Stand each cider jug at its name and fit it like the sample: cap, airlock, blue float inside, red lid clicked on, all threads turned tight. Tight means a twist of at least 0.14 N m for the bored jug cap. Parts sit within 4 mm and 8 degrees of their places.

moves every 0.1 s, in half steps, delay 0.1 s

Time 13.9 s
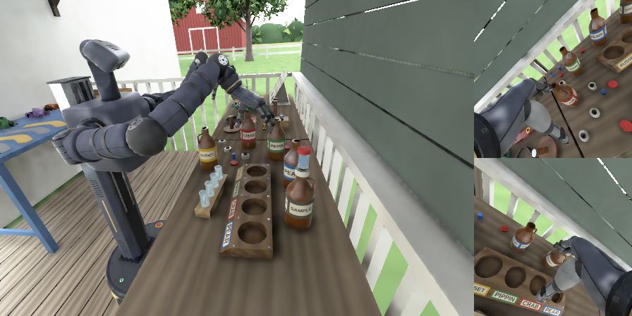C529 R510567429500600500598500480096t515488623i521606624m504606625r487607622l472604602e441550374 L476571552500600500402500520096t515512623i521394624m504394625r487393622l472396602e408574599

hold
R500496500 L500496500
R500490500e500490500 L500490500e500490500
R500480500e500478500 L499480499e500480500
R499470499e500468500 L499470499e500470500
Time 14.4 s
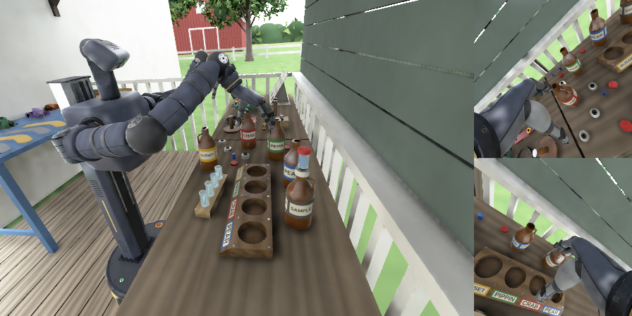C529 R510565429500600500598500480096t515488623i521606624m504606625r487607622l472604602e441549374 L477569552500600500402500520096t515512623i521394624m504394625r487393622l472396602e408573599

R499460499e500464500 L500460500e500462500
R500452500e501456501 L500452500e500454500
R500448500e500452503 L499448499e500450500
R499454501e500456500 L500454500e500456500
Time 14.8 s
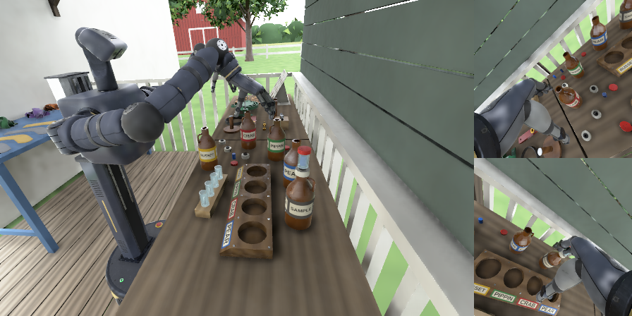C529 R510556429500600500598500480096t515488623i521606624m504606625r487607622l472604602e441541374 L477559552500600500402500520096t515512623i521394624m504394625r487393622l472396602e408564599

R499456501e500458500 L500456500e500458500
R500458500e500458500 L500458500e500458500
R500458500e500458500 L500460500e500460500
R500458500e500458500 L500458500e500460500
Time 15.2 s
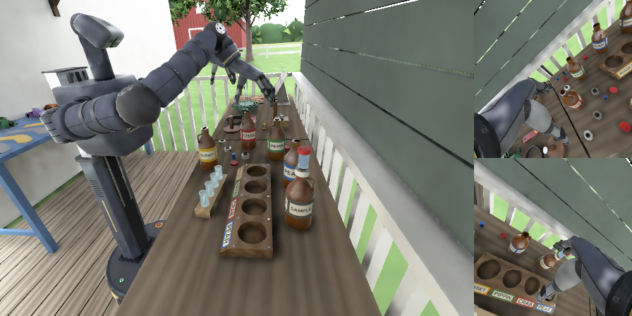C529 R510546429500600500598500480096t515488623i521606624m504606625r487607622l472604602e441531375 L477550552500600500402500520096t515512623i521394624m504394625r487393622l472396602e408554599

R500458500e500458500 L500456500e500458500
R499458499e500458500 L499456499e500458500
R499460499e499460499 L499460499e499460501
R500464500e500464500 L500464500e499464501
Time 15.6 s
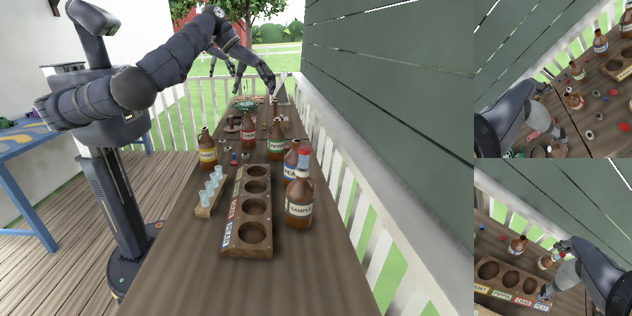C529 R510536429500600500598500480096t515488623i521606624m504606625r487607622l472604602e441522375 L476540552500600500402500520096t515512623i521394624m504394625r487393622l472396602e408545599

R500466500e500466500 L500466500e500466500
R500466500e500466500 L500466500e500466500
R500466500e500466500 L500468500e500468500
R500464500e500464500 L500464500e500466500
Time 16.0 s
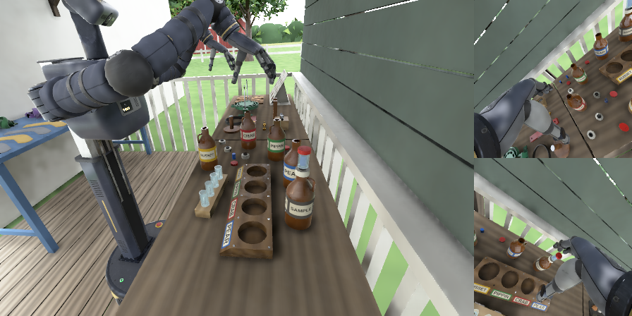C529 R510529429500600500598500480096t515488623i521606624m504606625r487607622l472604602e441514374 L477532552500600500402500520096t515512623i521394624m504394625r487393622l472396602e408537599

R500462500e500462500 L499462501e500464500
R499462499e500464500 L499462501e500462500
R499466499e500466500 L499466499e500466500
R500468500e500468500 L500468497e500468500
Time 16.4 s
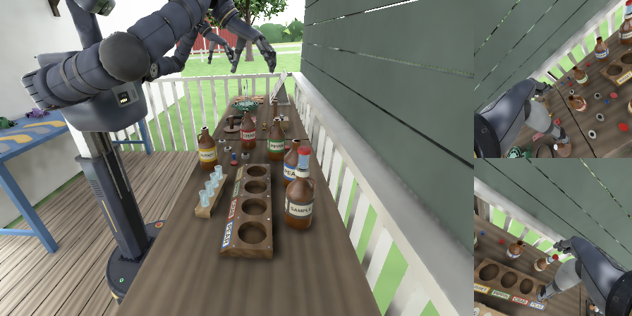C529 R510521429500600500598500480096t515488623i521606624m504606625r487607622l472604602e441506375 L476524552500600500402500520096t515512623i521394624m504394625r487393622l472396602e408529599

R500468500e500468500 L500468500e500468500
R500468500e500468500 L500470500e500468500
R500474500e500470497 L500474500e497472500
R500484500e502478496 L500482500e497480500
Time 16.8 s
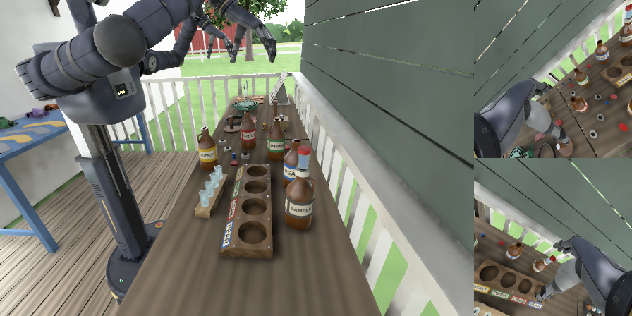C529 R510514429500600500598500480096t515488623i521606624m504606625r487607622l472604602e441499375 L476518552500600500402500520096t515512623i521394624m504394625r487393622l472396602e408521599

R499494499
hold
hold
L500496500
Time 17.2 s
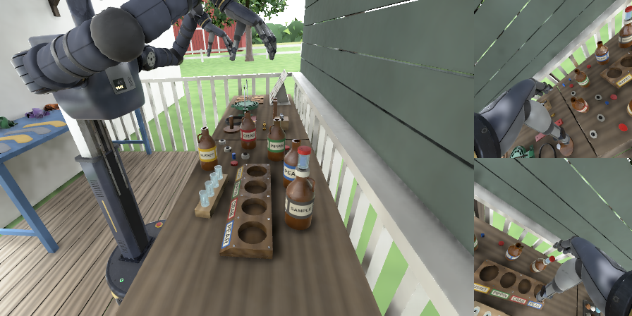C529 R510513429500600500598500480096t515488623i521606624m504606625r487607622l472604602e441496374 L476516552500600500402500520096t515512623i521394624m504394625r487393622l472396602e408519599

hold
R500498500 B501500499
R500498500 B509500489
B523499472
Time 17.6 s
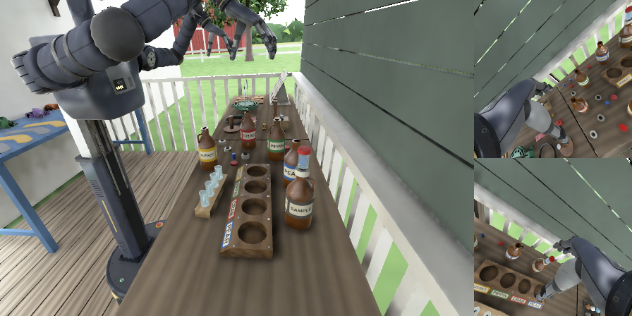C529 R510512429500600500598500480096t515488623i521606624m504606625r487607622l472604602e441496374 L477516552500600500402500520096t515512623i521394624m504394625r487393622l472396602e408519599

R507504493 L509502495 B537499455
B544498448
L516504488 B542498449
B533499460
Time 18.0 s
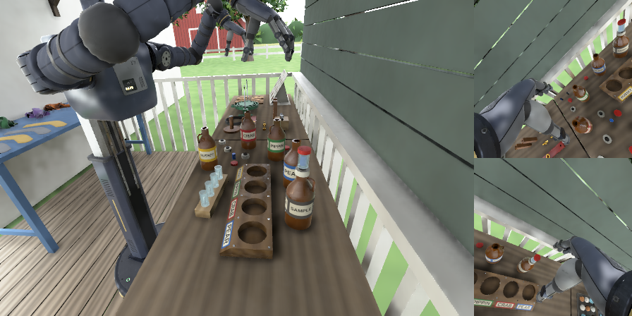C529 R520513404500600500594500466096t515488623i521606624m504606625r487607622l472604602e443496361 L504516530500600500406500533096t515512623i521394624m504394625r487393622l472396602e437519589

B518499479
L477492513
R477486519 L474494519
hold
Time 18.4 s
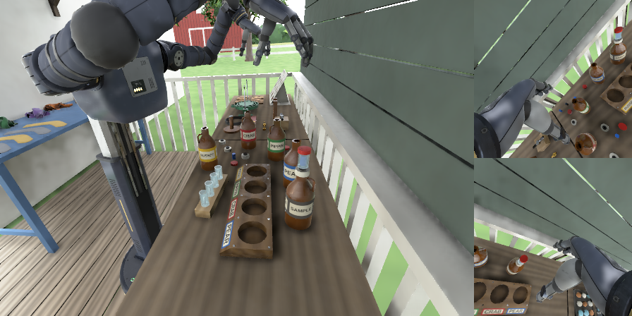C529 R524513392499600501592501461096t515488623i521606624m504606625r487607622l472604602e443496353 L516516519499600501408499539096t515512623i521394624m504394625r487393622l472396602e456519580

L494498503
hold
hold
hold
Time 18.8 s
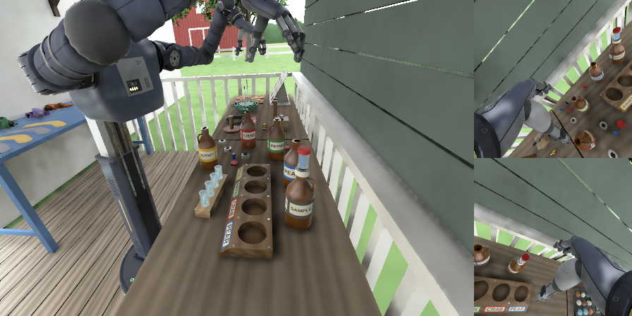C529 R522512394500600500592500461096t515488623i521606624m504606625r487607622l472604602e444496354 L513516521500600500408500539096t515512623i521394624m504394625r487393622l472396602e455519581

hold
hold
hold
R504504496t500499500i500502499
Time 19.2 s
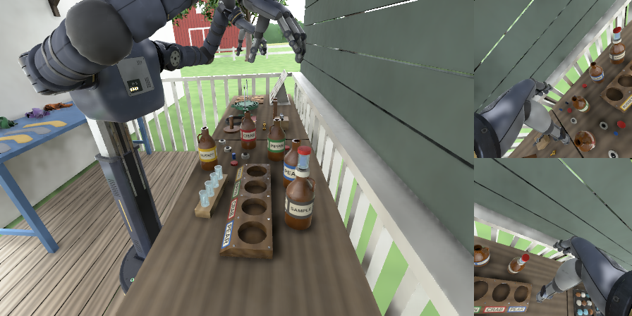C529 R521512395500600500592500461096t515488623i521606624m504606625r487607622l472604602e444496353 L512516521500600500408500539096t515512623i521394624m504394625r487393622l472396602e455519580

Rt500492497i500509496m500505498r500502499
Rt498485492i500520489m500514492r500510495l499505497
Rt499480487i500522485m500520487r500514491l499510493
Rt502483487i500517487m500514489r500520485l498517486
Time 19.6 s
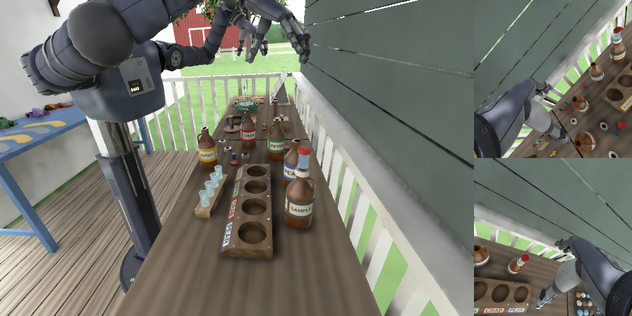C529 R522513394500600500592500461096t514477618i521617619m504615621r487613619l471607601e444496353 L514516521500600500408500539096t515512623i521394624m504394625r487393622l472396602e455519580

Rt503490491i500510490m500511490l499513488
Ri500504495
Rt498499498r500504497l500505495
Rt498501500i500497502m500500501r500499501l500502498
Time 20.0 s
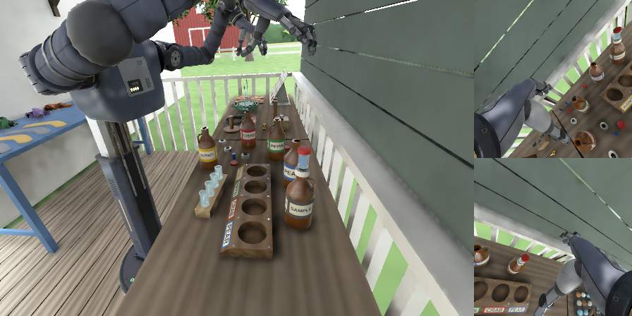C529 R522513394500600500592500461096t517463607i521630607m504630609r487630605l470622588e444496353 L513516521500600500408500539096t515512623i521394624m504394625r487393622l472396602e455519580

R502508509504502499500t499505504i500494505m500495504r500495504l501498502
R509522522512506495500i500494505
R517546536520508490500t500505504i500495504m500495504r500496504
R525572545526510487500t500502502i500499500m500501500r500498502
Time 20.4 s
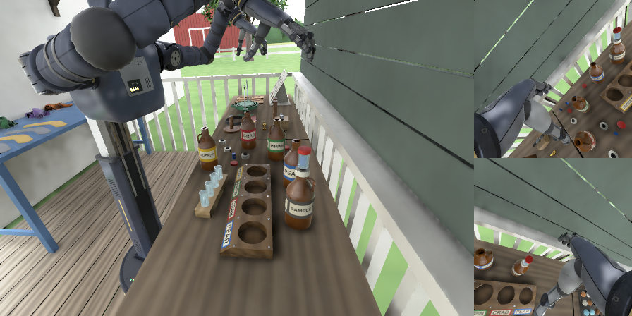C529 R524516398503600506591500458096t515468610i521624612m504626612r487626609l471620589e444498354 L513516521500600500408500539096t515512623i521394624m504394625r487393622l472396602e455519580

R528588551530512486500t500507504i500495503m500498501
R528594554532512484500t500500501i500500501m500499501
R528596554530512483500t500504502i500497502m500497501e503578506
R525596553528512483500t500512506i500492503m500495502e500576508
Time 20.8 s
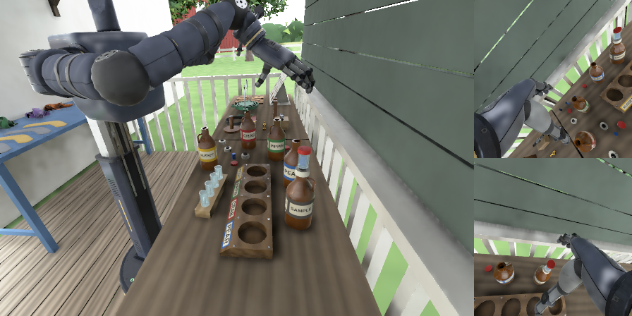C529 R530536410515595528587500451096t515472614i521622614m504624614r487624610l471620589e446513354 L513516521500600500408500539096t515512623i521394624m504394625r487393622l472396602e455519580

R525596553528512483500t500499499i500501499m500500501e497582514
R525598553529512481500e496582520 L500500500
R525598553528512480500t500492496
R526600552526512481500
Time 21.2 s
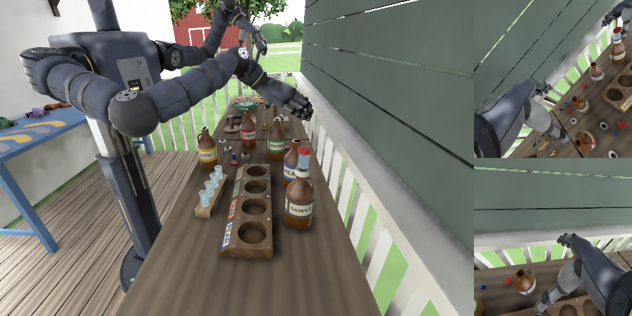C529 R537557423531584545582500443096t515473614i521622614m504623615r487624610l471620589e446531357 L513516521500600500408500539096t515512623i521394624m504394625r487393622l472396602e455519580

R526596552526512481500
R523594552525512480500e484584547
R518580543519510482500e485568546
R514558530515508486500e489550538
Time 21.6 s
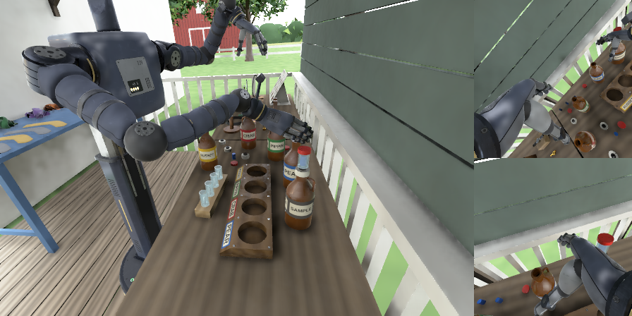C529 R543577435546569556577501436096t515471613i521623613m504623615r487624610l471620589e443550366 L513516521500600500408500539096t515512623i521394624m504394625r487393622l472396602e455519580

R511534517509506492500
R503516506
R500502500501500499500
hold
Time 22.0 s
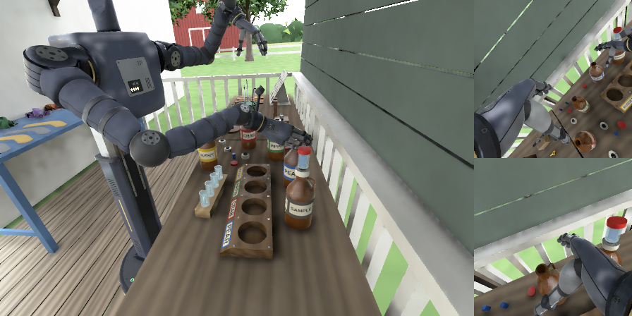C529 R545584438551563558575500434096t515471613i521623613m504623615r487624610l471620589e442557372 L513516521500600500408500539096t515512623i521394624m504394625r487393622l472396602e455519580

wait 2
R500500500
hold
R500510500
R501528501
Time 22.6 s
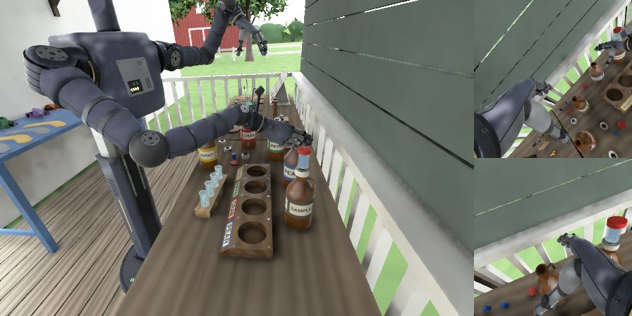C529 R545584438551563559575500434096t515471613i521623613m504623615r487624610l471620589e442558372 L513516521500600500408500539096t515512623i521394624m504394625r487393622l472396602e455519580

R503550503
R504566504e492524524
R508578509e494522532
R513580518t500501501i500499501m500498501r500499501e499522547
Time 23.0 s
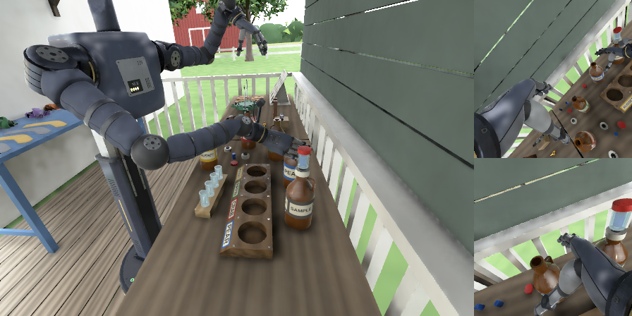C529 R546596439551563559575500434096t515471613i521623613m504623615r487624610l471620589e440561375 L513516521500600500408500539096t515512623i521394624m504394625r487393622l472396602e455519580

R519576523t500505503i500495504m500494504r500495504l501497503e509512554
R524566529r500494504e522494559
R523550525i500494504m500495504r500494504l501497503e525484553
R515534516i500496503m500497502r500496503l500497503e518488540
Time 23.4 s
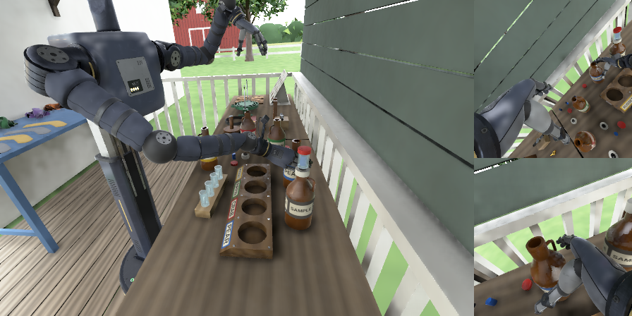C529 R550612445551563559575501434096t515475615i521618617m504618618r487619614l472617592e442563387 L513516521500600500408500539096t515512623i521394624m504394625r487393622l472396602e455519580

R507518507t500501501l500496504e509494524
Rt500502501
Rt500503501i500498500m500499500
Rt500505502i500494503m500496502r500497501l500497502
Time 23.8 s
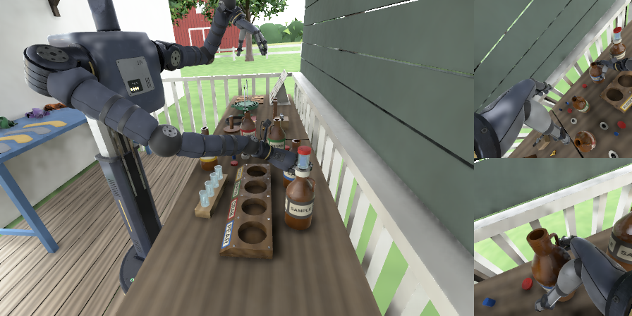C529 R552615446551563559575500434096t515477617i521615619m504616620r488616616l472613596e444562393 L513516521500600500408500539096t515512623i521394624m504394625r487393622l472396602e455519580

R500500500t500499500m500496503r500495503l500496503
Rt500508505i500490505m500489505r500487505l500490507
Rt500510506i500489504m500488504r500488504l500490507
Ri500490503m500488502r500489502l500490506
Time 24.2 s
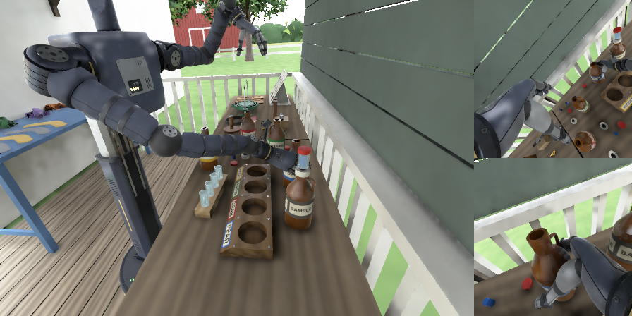C529 R552615446551563559575500434096t515482620i521606623m504608624r488607620l472606601e444562393 L513516521500600500408500539096t515512623i521394624m504394625r487393622l472396602e455519580

Rt500512503i500492501m500489501r500489501l501492504
Rt500511502i500498501m500489500r500489500l501492504
Rt500505500m500501500r500495500
Rt500514503i500487502m500495500l500498501
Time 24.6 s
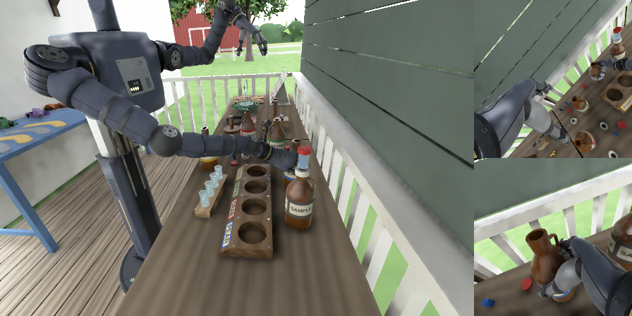C529 R552616446551563558575500434090t515494624i521600625m504597625r488595622l473595607e444562393 L513516521500600500408500539096t515512623i521394624m504394625r487393622l472396602e455519580

Rt501535502i499473502m500489500r500495501
R499500501500500500500t503551497i499467500m500483499r500492501
Ri499471500
Rt503553496i500467498m500480498l500497501
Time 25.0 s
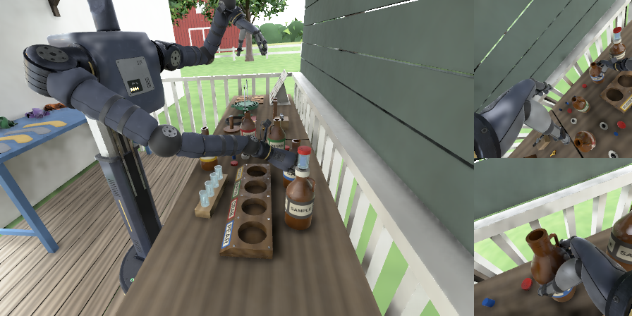C529 R552615446551563558575500434084t515498625i520596626m504597625r487595622l472594607e444562393 L513516521500600500408500539096t515512623i521394624m504394625r487393622l472396602e455519580

Rr501492500
Rt502552496
hold
R501490499
R501474499
R494452497e507484463
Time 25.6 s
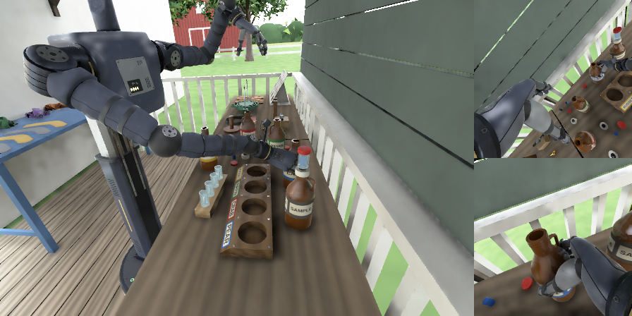C529 R551615446551563558575500434084t514497625i521595625m503597625r487595622l472591608e444562393 L513516521500600500408500539096t515512623i521394624m504394625r487393622l472396602e455519580

R478430493500502497500e504480442
R447422484500504497500t508552497r501490501e489492426
R422434471500504500500e471502415
R410450461500506500500e462506415
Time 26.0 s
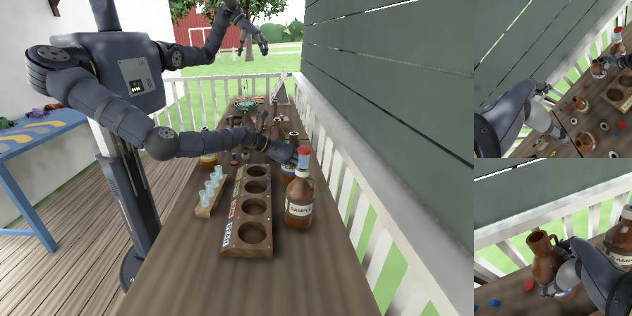C529 R547605444553563557573500432084t511498625i520595625m503597625r487596621l472591608e443560382 L514516521500600500408500539096t515512623i521394624m504394625r487393622l472396602e455519580

R410464455501506499500e455510422
R413472447501506499500e451508426
R416476441501508499500e446504430
R421478434501508499500e443502433
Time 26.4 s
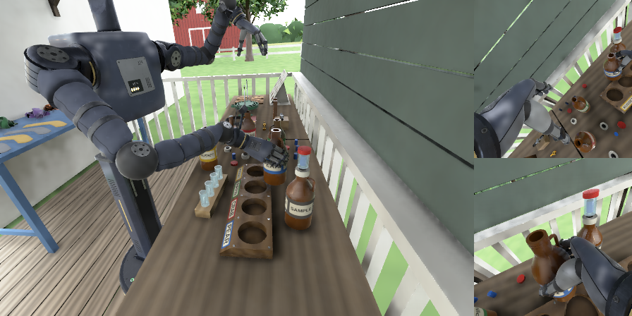C529 R528598434555563554570500428084t513497625i520595625m503597625r487595622l472591608e433562364 L514516521500600500408500539096t515512623i521394624m504394625r487393622l472396602e455519580

R427482426500506500500e439498434
R438484418499508499500t507552496i500468498r501491501e439490434
R446490414500508497500e437484438
R454494409500508497500e435480441
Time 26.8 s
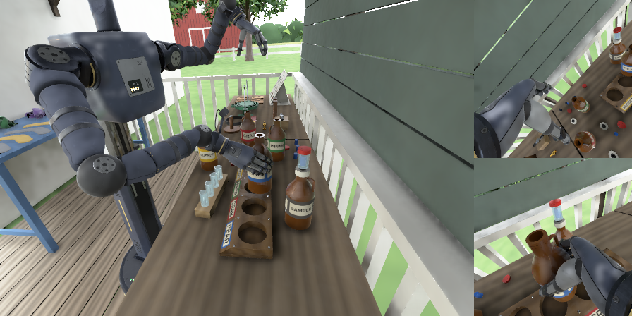C529 R512596418559563550565500424084t513497625i520595625m503597625r487595622l472591608e420562349 L514516521500600500408500539096t515512623i521394624m504394625r487393622l472396602e455519580

R463494404500508500500e437474444
R472496401500508500500e441470451
R481498400499508499500e445470458
R490502403499508499500e453470464
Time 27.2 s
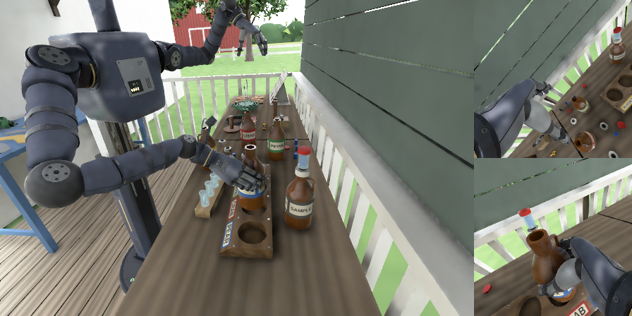C529 R504597397562563547560500420084t513498625i520595625m503597625r487595622l472591608e405557337 L514516521500600500408500539096t515512623i521394624m504394625r487393622l472396602e455519580

R494506411500506500500e461474473
R497506429500506500500e472480482
R498506450e483488491
R497502476e492496497
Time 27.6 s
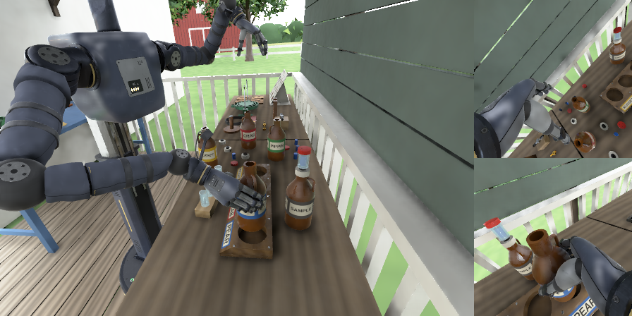C529 R504600378564563543556500417084t513498625i520595625m503597625r487595622l472591608e397552331 L514516520500600500408500539096t515512623i521394624m504394625r487393622l472396602e455519580

R496498493e497500500
Rt507551497m502480499r501492500e503498500
hold
hold
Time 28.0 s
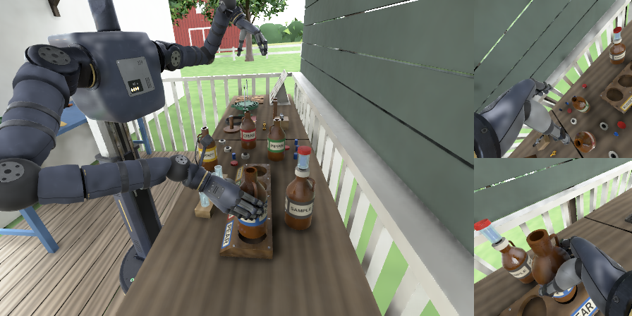C529 R504602375565563543555500417084t514498625i520595625m503597625r487595622l472591608e395552330 L514516521500600500408500539096t515512623i521394624m504394625r487393622l472396602e455519580

hold
hold
hold
R496488501
hold
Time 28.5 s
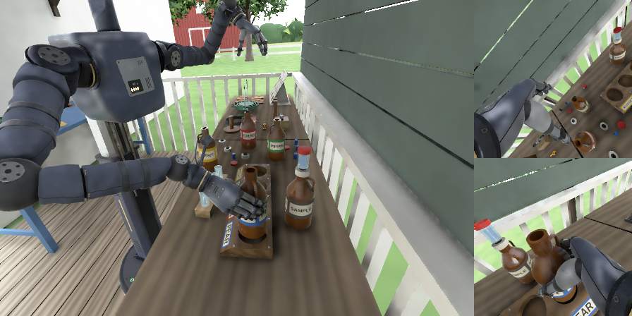C529 R504602375565563543555500417084t514498625i520596625m503597625r487595622l472591608e395552330 L514516521500600500408500539096t515512623i521394624m504394625r487393622l472396602e455519580

R494490500
hold
hold
R496502498
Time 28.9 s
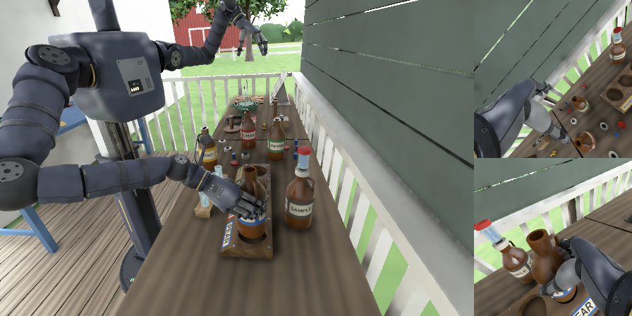C529 R503601375565563543555500417084t514498625i520596625m503597625r487595622l472591608e395551330 L514516521500600500408500539096t515512623i521394624m504394625r487393622l472396602e455519580

R494514497
R494520500
R496520501e504510507
R496520501e504510507
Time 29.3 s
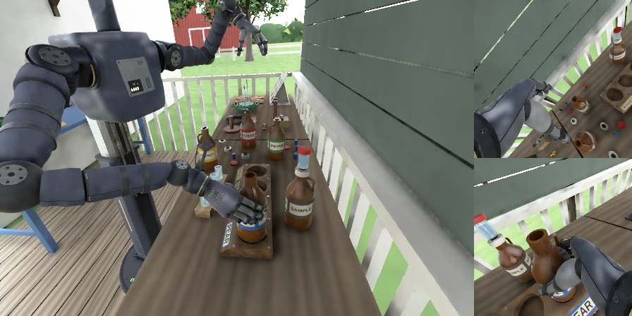C529 R503606374565563543555500417084t514498625i520596625m503597625r487595622l472591608e395553331 L514516521500600500408500539096t515512623i521394624m504394625r487393622l472396602e455519580

R494520500e501512507
R496514498e501510507
R497510500e503506506
Re503502503
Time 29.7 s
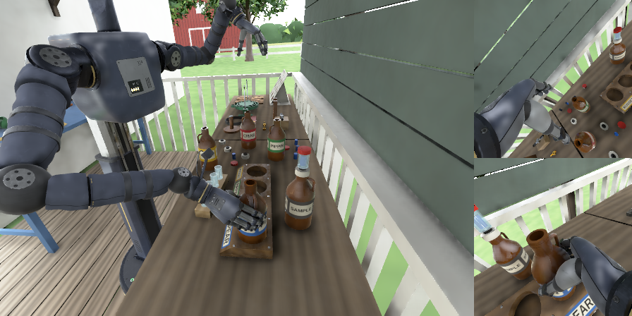C529 R503612374565563543555500417084t514498625i520596625m503597625r487595622l472591608e395556333 L514516521500600500408500539096t515512623i521394624m504394625r487393622l472396602e455519580

R496494501
hold
Rt505550497i499467499r501491501
hold
Lt500503499i500496498m500498499
Lt500511495i500486493m500492496r500495498l500498499
Lt500518489i500481488m500485491r500489494l499493495
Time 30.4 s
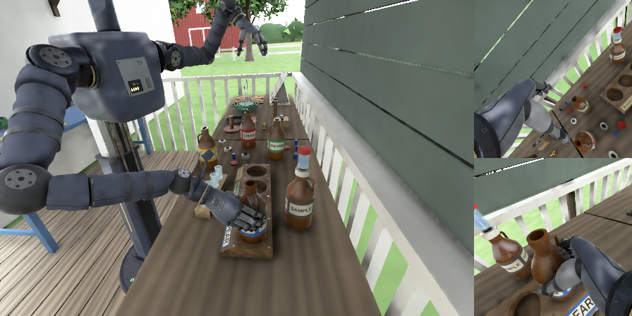C529 R503612374565563543555500417084t514498625i520596625m503597625r487595622l472591608e395557333 L514516521500600500408500539096t515512623i521394624m504393625r487393622l472396602e455519580

Lt504520485i500480486m500484489r500481487l498485488
Lt500514488i500487488m500485488l498484485
Li500493492m500490491
Lr500493494
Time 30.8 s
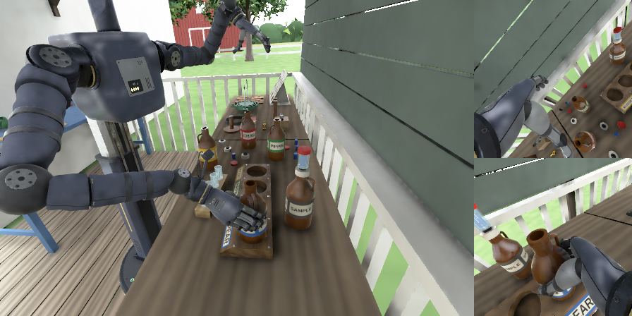C529 R503612374565563543555500417084t515498625i520596625m503597625r487595622l472591608e395557333 L514516521500600500408500539096t517534609i521374611m504376613r487376611l470383592e455519580

hold
R497492500 Ll499497496
hold
hold
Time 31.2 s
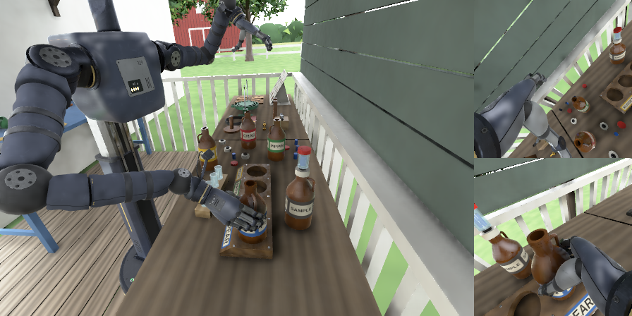C529 R503612374565563543555500417084t515498625i520596625m503597625r487595622l472591608e395557333 L514516521500600500408500539096t515537606i521371607m504370608r487369605l470379589e455519580

Ll499497496
Rt504549497
hold
Ll499497496
hold
Rt503547498i500468499r501492500
R499498501t501522502i500485501m501491500r501496500 Ll499497496
Rt501500500i500500501m500501500r500501500
Rt500499499i500502500m500502500r500502500l500502500
R497498500t500498499i500502500m500503500r500503500l500503499 Ll499497496
